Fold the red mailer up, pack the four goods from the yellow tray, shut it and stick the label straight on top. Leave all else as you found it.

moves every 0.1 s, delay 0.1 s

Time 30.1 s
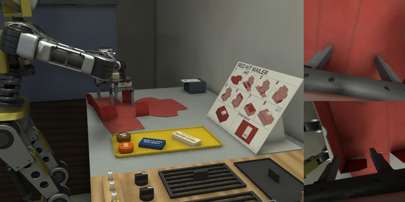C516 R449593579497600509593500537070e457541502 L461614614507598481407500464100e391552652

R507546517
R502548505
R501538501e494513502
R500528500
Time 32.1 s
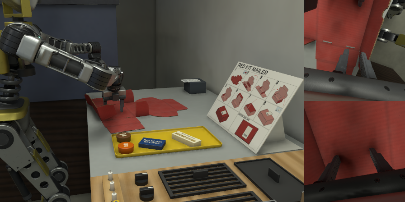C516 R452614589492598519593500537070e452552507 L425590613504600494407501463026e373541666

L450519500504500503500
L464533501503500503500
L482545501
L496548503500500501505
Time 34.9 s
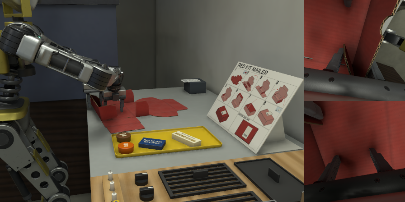C516 R452614589492598519593500537070e452551507 L426612605500600500407500463062e379552659

L506498503
L508496504500500500518
L509495505
L508494505
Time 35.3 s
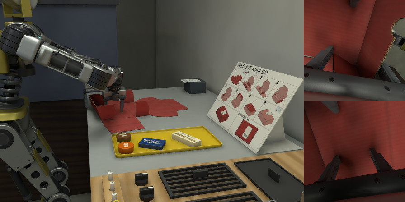C516 R452614589492598519593500537070e452551507 L429610606501600500407501463100e379552659

L506485503
L504475502
L506464503499498500500
L509461505499495501492
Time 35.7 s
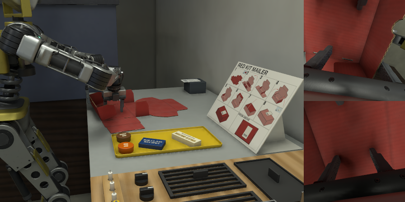C516 R452614589492598519593500537070e452551507 L431604607501600500407501463100e381549659

L517473511500484501500
L524488516500472500489
L528497519500467500500
L530499520500466500489
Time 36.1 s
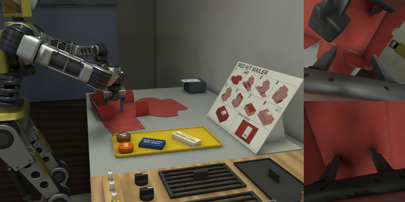C516 R452614589492598519593500537070e452551507 L438592612500600500418500443081e384545660

L530499520500466500500e511497495
L529499520500466500489
L529498520500466500500
L530499520500467500489
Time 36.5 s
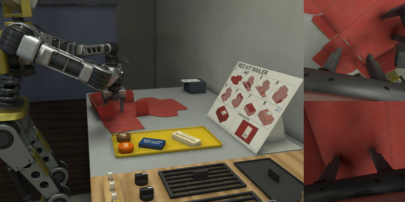C516 R452614589492598519593500537070e452552507 L450591620500600500457500410059e389544658

L530499520500467500500
L529499520500467499489
L527501519501467499500
L525505517500469500500
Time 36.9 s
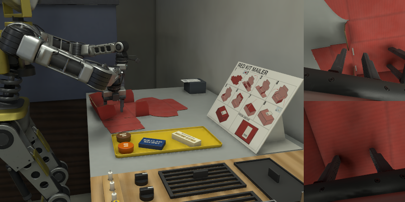C516 R452614589492598519593500537070e452552507 L462590629500600500506500400037e395544653

L518514511500480500500
L510524506500492500500
L504528503
L501524501
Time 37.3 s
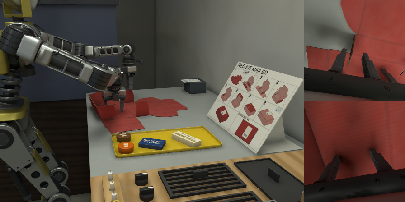C516 R452614589492598519593500537070e452552507 L470595634500600500537500407037e400545649

L500515501
hold
hold
hold
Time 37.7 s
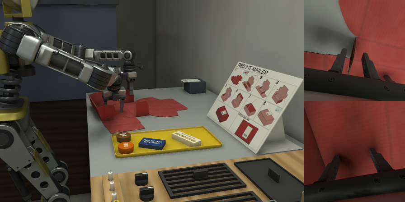C516 R452614589492598519593500537070e452552507 L470602634500600500536500407037e399547647

hold
hold
L501502501
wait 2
L501501500
hold
L501501500500500500496
hold
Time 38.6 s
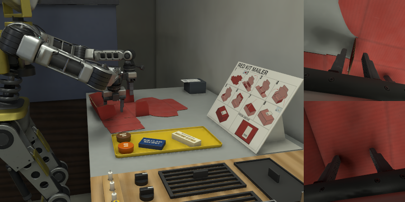C516 R452614589492598519593500537070e452552507 L470602634500600500536500407037e399548647

L501501501500500500496
hold
L501501501500500500496
hold
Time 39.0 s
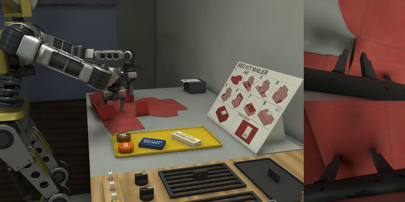C516 R452614589492598519593500537070e452552507 L470602634500600500536500407029e399548647

L500501500500500500496
hold
L501501500500500500496
L501501501
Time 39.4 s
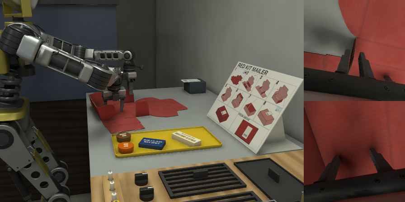C516 R452614589492598519593500537070e452552507 L470602634500600500536500407021e399548647

L501501501500500500496
hold
L501501500500500500496
hold
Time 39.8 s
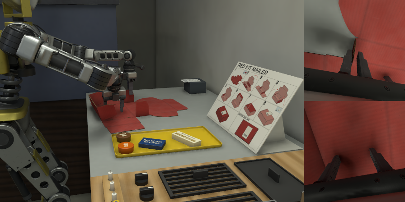C516 R452614589492598519593500537070e452552507 L470602634500600500536500407013e399548647

L500501500500500500497
hold
L501501499499500500497
hold
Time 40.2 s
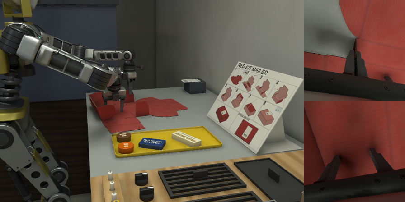C516 R452614589492598519593500537070e452552507 L470602634501600501536500407003e399548648

hold
L501501499499500500506
L500500498
L493496497
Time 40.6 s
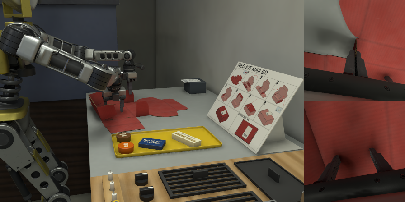C516 R452614589492598519593500537070e452552507 L470602635501600501536501407002e399548648

L485491495e489497512
L478490493
L477492491
L476495489
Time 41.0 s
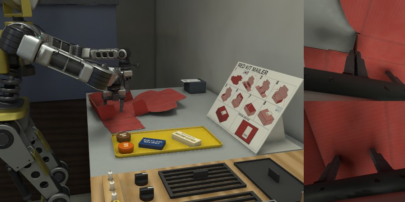C516 R452614589492598519593500538070e452551507 L464599633503600501537500407002e394547652

L475499487498501503500
L474504487
L474508487
L475513487
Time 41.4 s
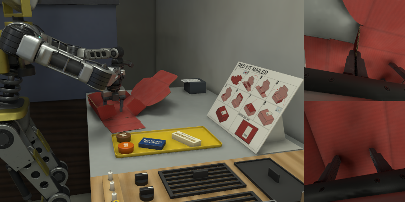C516 R452614589492598520593500538070e452551507 L455598630503600502538500407003e388548656

L476518488
L478523489
L481526491
L486527493
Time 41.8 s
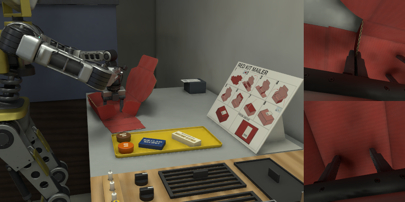C516 R452614589492598520593500538070e452552507 L446602626503600501538500407003e382551658

L491527495
L496526498
L500525499
L501518500
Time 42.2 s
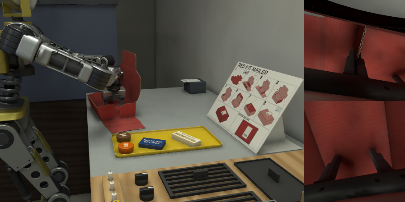C516 R452614589492598520593500537070e452552507 L442610624501600500537500407003e378554658

L502512500
L502508500
L502506500
hold
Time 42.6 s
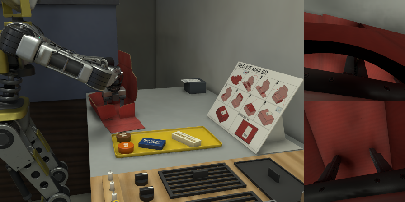C516 R452614589492598520593500537070e452552507 L442611624502600500537500407003e378554658

L502505501
hold
hold
R502498498500504499500
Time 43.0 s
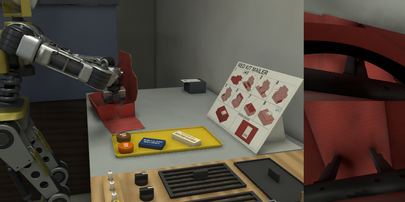C516 R452614589492598520593500537070e452552507 L442611624501600500537500407003e378554658

R502486497502509499492
R503473497505519498500
R504466495507528497494
R506468491508532496500
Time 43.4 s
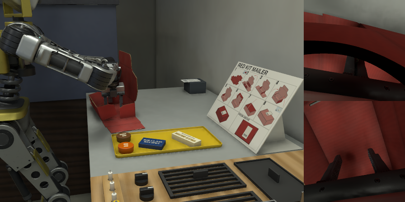C516 R453606588499597525599496517056e453551503 L443611624501600500537500407003e378554658

R508473488509532496500
R508482487509532497500
R509490485508532497496
R510495483508533497500
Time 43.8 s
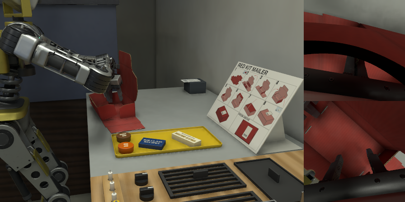C516 R456595583519592534595492468052e454551493 L443611624501600500537500407003e378554658

R510497481509533496500
R510498479509533496500e493510488
R510498479508532497496
R510500480508532497500
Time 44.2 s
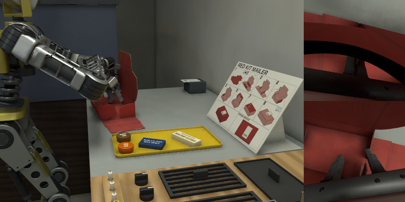C516 R461594574541586531568494426048e451555487 L443611624501600500537500407003e378554658

R509504482508530497500
R506515488505519498500
R503525493501508499500
R501529497
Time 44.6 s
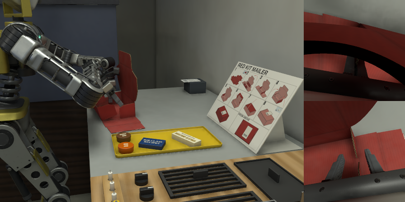C516 R464598567553582522538500407048e447561485 L443611624501600500537500407003e378554658

R500525499500500500500
R500515500
R500506500500499500461
R500501502
